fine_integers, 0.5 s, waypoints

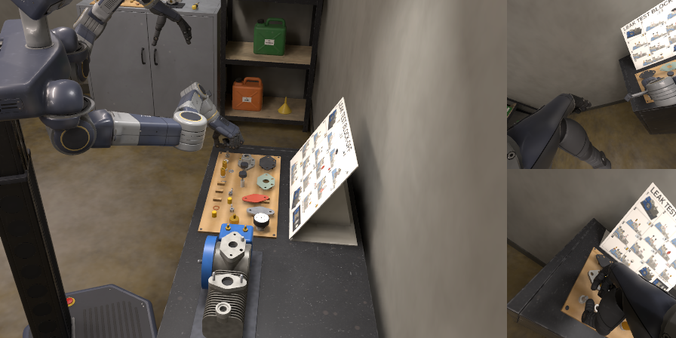R 566 82 31, 0 0 -100, 92 -40 0, 8, tips 17 30 106, 18 64 108, 6 43 74, -10 41 66, -21 39 59. L 422 301 359, 0 0 -100, -100 0 0, 96, tips 15 12 123, 21 -106 124, 4 -106 125, -13 -107 122, -28 -104 102. Base. Camera 156 -1294 887, 29 79 -55, 95 -32 4
56570,8189,3065,26223,17212,-15,816,1745,3023,10607,1815,6362,10797,631,4317,7438,-952,4051,6580,-2127,3860,5931,42228,30096,35852,22206,-22189,-21,9600,1506,1199,12309,2108,-10568,12423,399,-10621,12529,-1252,-10689,12155,-2813,-10438,10221,0,0,0

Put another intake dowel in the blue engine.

56493,8171,806,26292,17256,3,835,1751,3004,10609,1815,6363,10791,630,4321,7451,-953,4050,6586,-2110,3862,5942,42224,29987,35878,22212,-22209,-27,9600,1506,1197,12309,2108,-10566,12423,399,-10620,12530,-1252,-10689,12155,-2814,-10438,10222,0,16,2
